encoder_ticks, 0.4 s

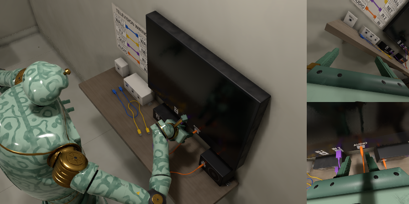R joints 65 46 -64 112 56 -81 -103, 594 -194 1001, 74 12 -67, 16 -99 0, 44. L joints -44 58 -28 94 -95 -82 29, 215 418 798, 99 -10 -7, -6 -92 38, 110. Torso joints 337. Base. Camera 47 -850 2169, 33 57 -75, 86 -51 -1
2787,2573,1317,3318,2681,1128,880,44,1542,2714,1731,3115,967,1119,2377,110,337,0,0,2048

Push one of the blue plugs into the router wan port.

2738,2594,1293,3503,2632,1056,974,53,1542,2714,1731,3115,967,1119,2377,110,337,0,0,2048
